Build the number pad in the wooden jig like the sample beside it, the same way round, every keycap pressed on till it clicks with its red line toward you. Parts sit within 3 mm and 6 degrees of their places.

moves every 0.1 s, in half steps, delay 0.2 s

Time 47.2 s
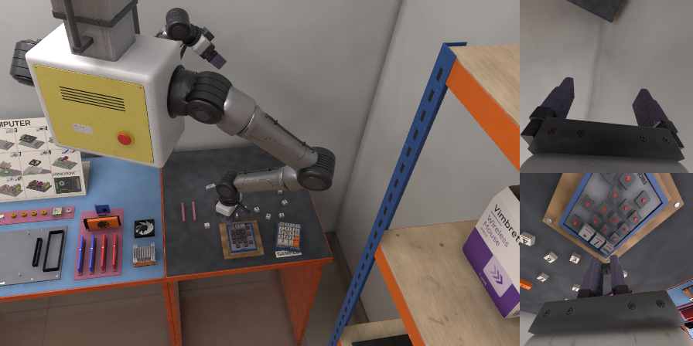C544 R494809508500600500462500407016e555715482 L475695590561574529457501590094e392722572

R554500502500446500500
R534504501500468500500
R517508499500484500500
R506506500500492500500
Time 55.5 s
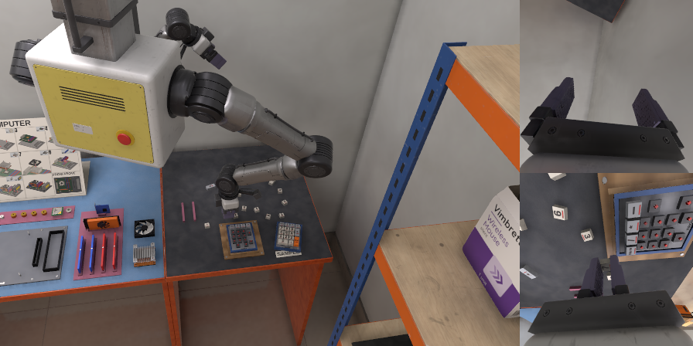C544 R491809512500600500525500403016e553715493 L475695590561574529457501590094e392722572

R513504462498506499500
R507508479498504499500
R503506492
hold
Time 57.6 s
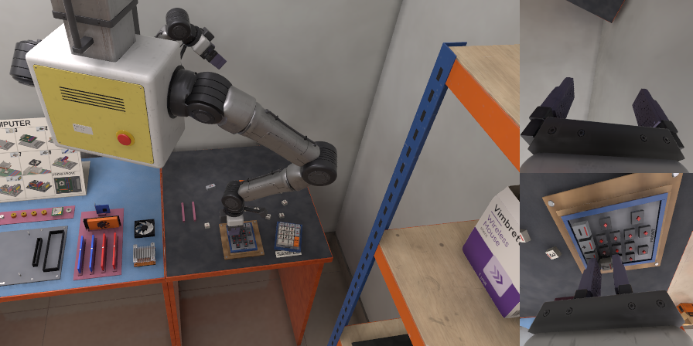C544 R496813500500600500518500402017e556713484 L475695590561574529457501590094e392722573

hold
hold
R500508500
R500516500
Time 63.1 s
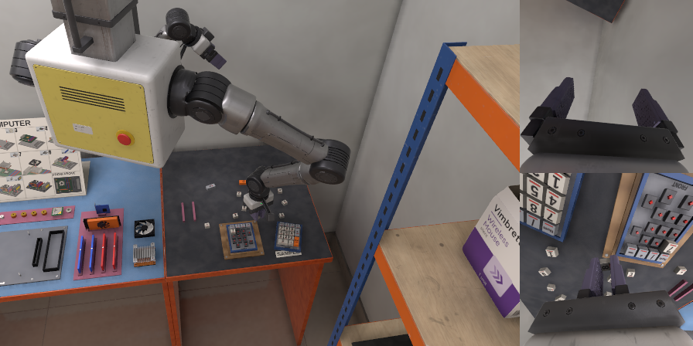C544 R515809514500600500422500438016e561705478 L475695590561574529457501590094e392722572

R459500465500412500500
R458500467500414500500
R465500471500428500500
R474502478500446500500
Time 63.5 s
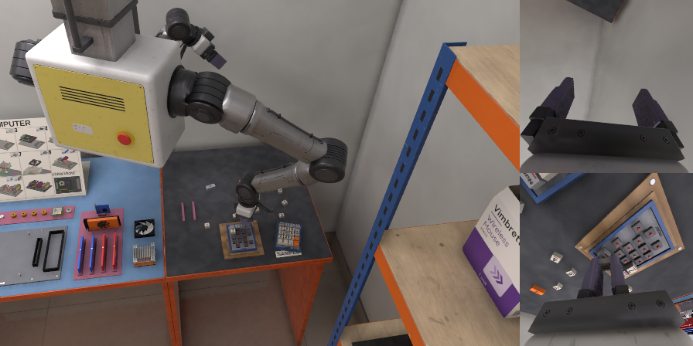C544 R506809505500600501482501402016e560707481 L475695590561574529457501590094e392722572

R486504487500466500500
R492506493500482500500
R497506497498492499500
hold
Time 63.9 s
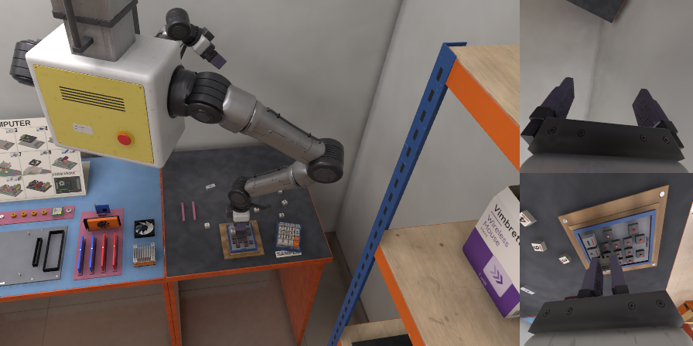C544 R501810502500600501515501401016e559709483 L475695590561574529457501590094e392722572

R500500500500500500500
hold
hold
R500510500
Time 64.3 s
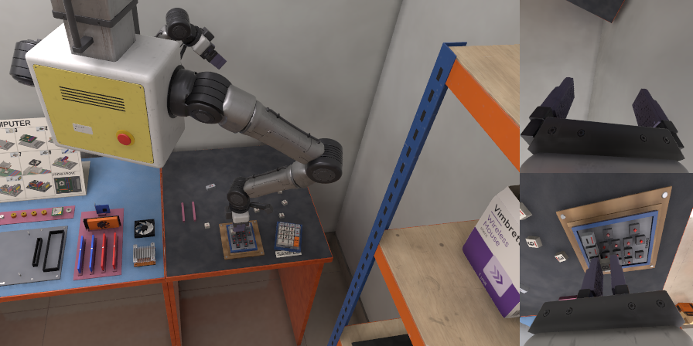C544 R500810501500600500519500402016e558709483 L475695590561574529457501590094e392722572

R500518500
R500518500
R500510500
R500506500
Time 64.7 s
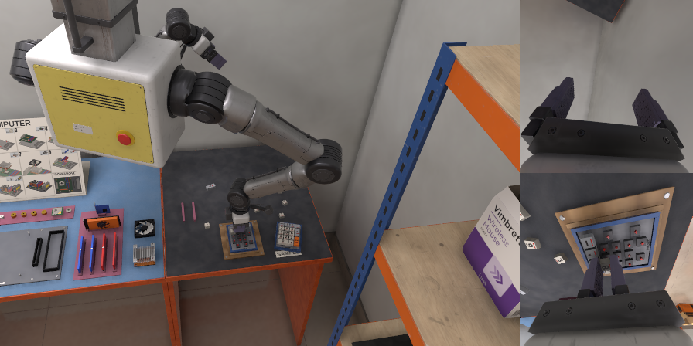C544 R501813501500600500519500402016e557711483 L475695590561574529457501590094e392722572

R500504500500500500510
R500502500500500500506
hold
hold
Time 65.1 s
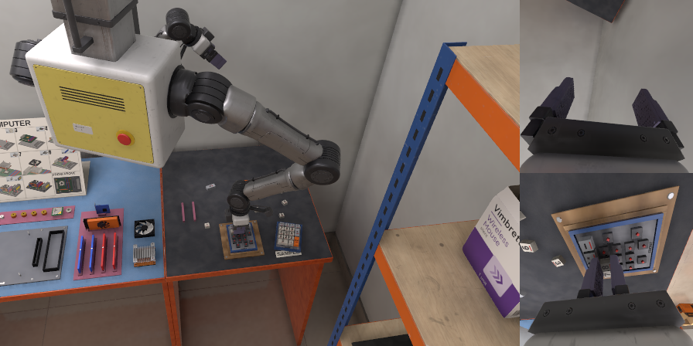C544 R501814501500600500519500402016e557711483 L475695590561574529457501590094e392722572

hold
hold
hold
R500494500
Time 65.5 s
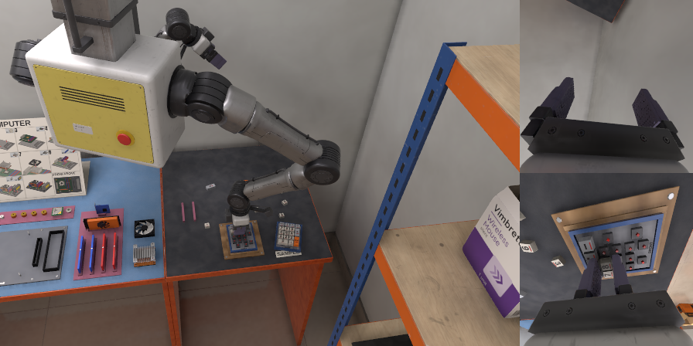C544 R501814501500600500519500402022e557711483 L475695590561574529457501590094e392722572

R500490500500500500479
R500492500
hold
hold
hold
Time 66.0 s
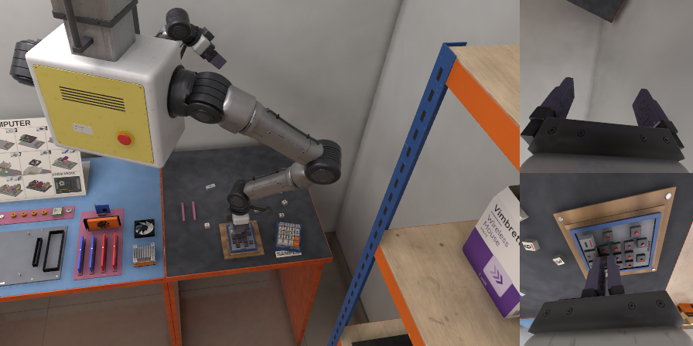C544 R501812501500600500519500402004e558710483 L475695590561574529457501590094e392722572

R500508500
R500516500
R498520499
R498522499
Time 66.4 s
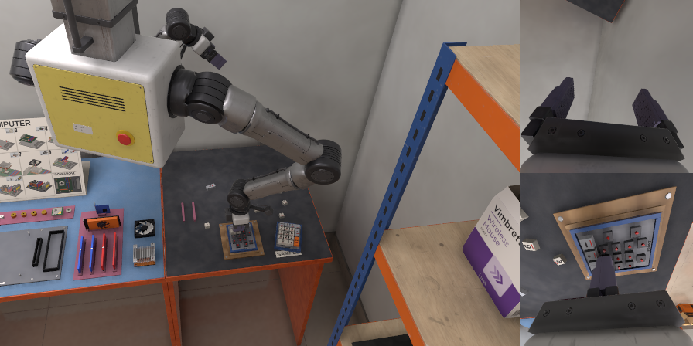C544 R501813501500600500519500402000e557711483 L475695590561574529457501590094e392722572

R500522500
hold
hold
hold
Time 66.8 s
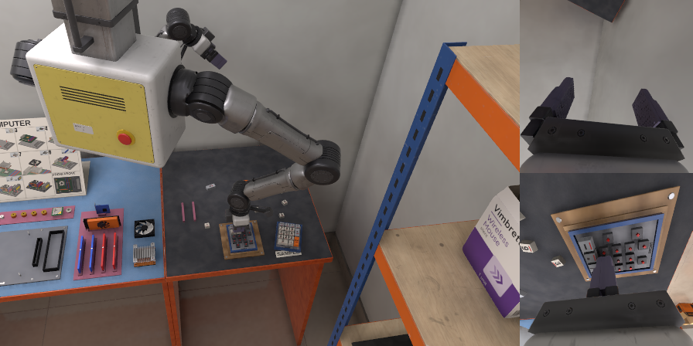C544 R501814501499600500519500402000e557711483 L475695590561574529457501590094e392722572

R500502500
R503482503501502498525
R519476519500516500500
R542482538500530500500
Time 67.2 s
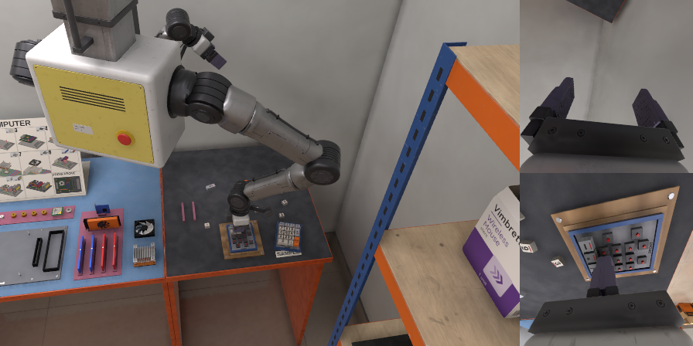C544 R501814501500600500519500402000e557711483 L475695590561574529457501590094e392722572

R560492559500546500500
R572498569500556500500
R580500576500560500500
R582500576500560500500e511478518
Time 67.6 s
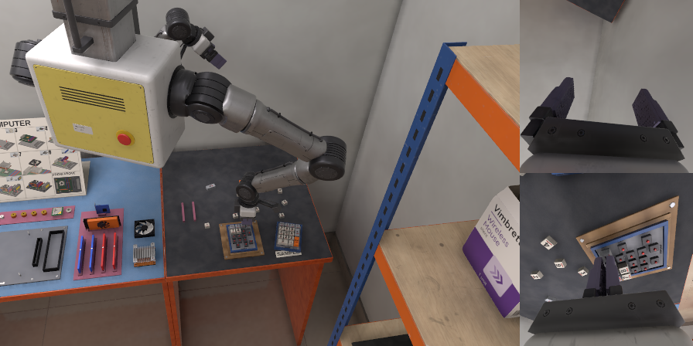C544 R510810510500600500494500400009e560707483 L475695590561574529457501590094e392722573

R581498578500562500500
R581500578500562500500
R581502574500560500500
R577508573500558500500
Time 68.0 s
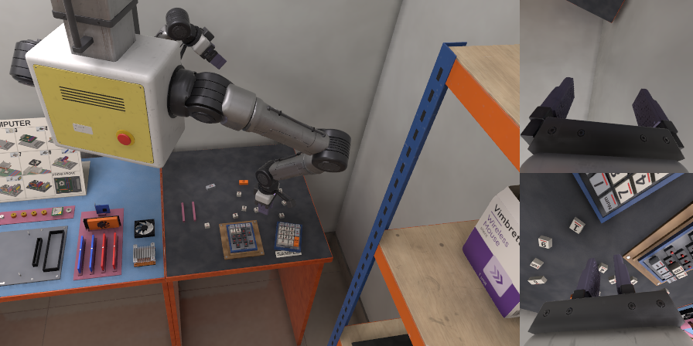C544 R529810528500600500447500415025e562702487 L475695590561574529457501590094e392722572

R565518562500550500500
R549526548500538500500
R529524527501524498500
R514516513501512498500
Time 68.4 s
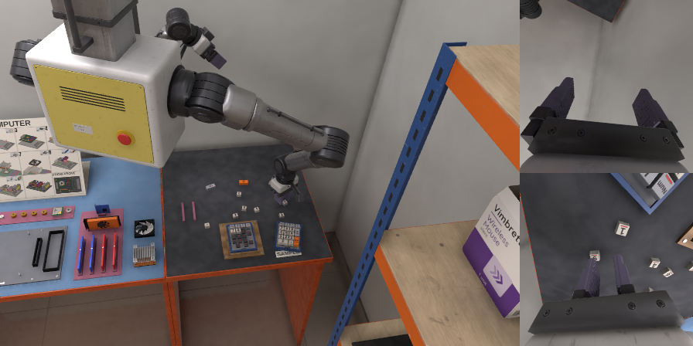C544 R541813540499600500422500437025e561703491 L475695590561574529457501590094e392722572

R507508504
hold
R499500502500500500500
R498500499
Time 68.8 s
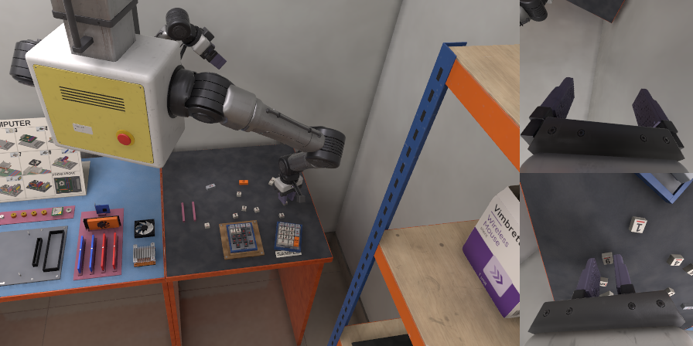C544 R544816543500600500417500444025e559706493 L475695590561574529457501590094e392722572

hold
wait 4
R498516499500498500500
R496528499500496500500
R496526499
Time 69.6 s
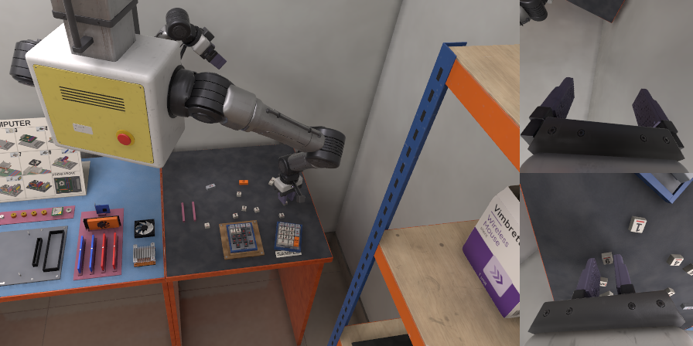C544 R544816543500600500417500444025e559706493 L475695590561574529457501590094e392722572

R500512500500498500487
R502504501500500500500
hold
hold
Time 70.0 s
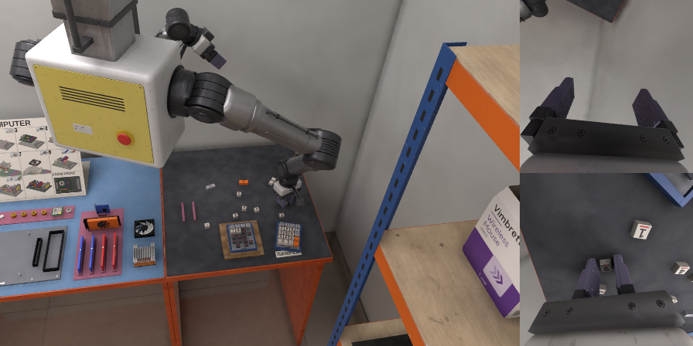C544 R544820542500600500418500442024e557709495 L475695590561574529457501590094e392722572

R500498500
R500494500
R500488500500500500495
R500478500
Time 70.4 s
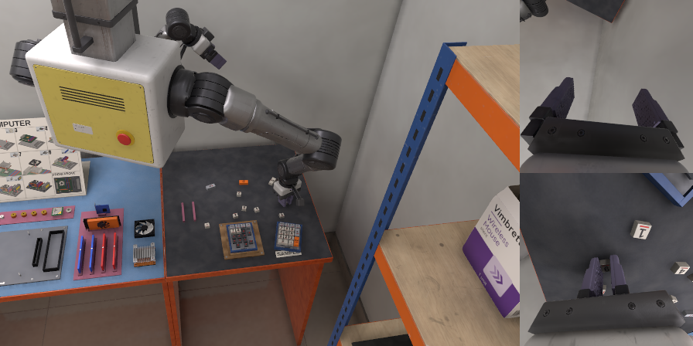C544 R544820542500600500418500442016e557709495 L475695590561574529457501590094e392722572

R497468497
R480456478500506500500
R458452456500514500500
R435468429500522500500
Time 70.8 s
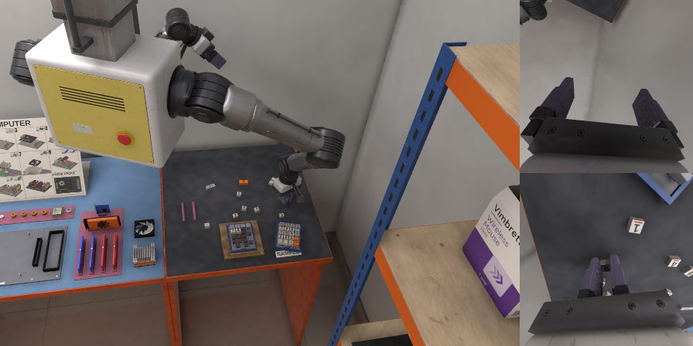C544 R542813541500600500417500444016e560705491 L475695590561574529457501590094e392722572

R419490415500526500500
R411500407499528502500e498506461
R411502407499528502500
R413500407500528500500
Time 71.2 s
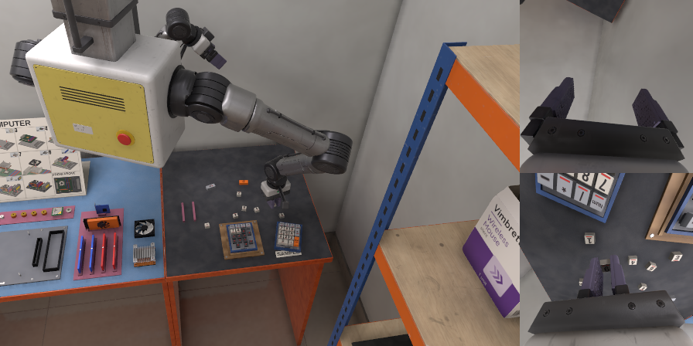C544 R529809527500600501410501456016e562702484 L475695590561574529457501590094e392722572

R414502412500526500500
R426500424500522500500
R445500443499518502500
R467504466499512502500
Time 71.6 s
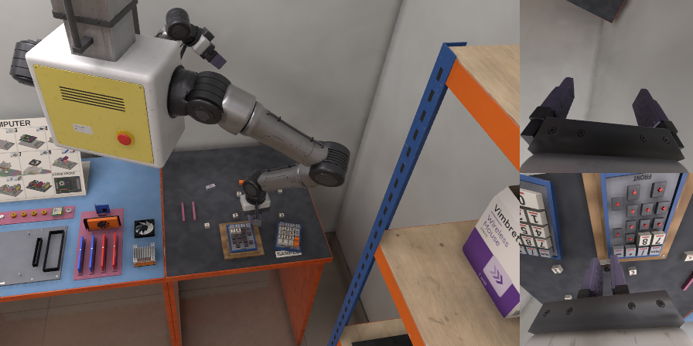C544 R510809507500600501403500476016e560707474 L475695590561574529457501590094e392722573

R483508482500506500500
R492506493
hold
hold
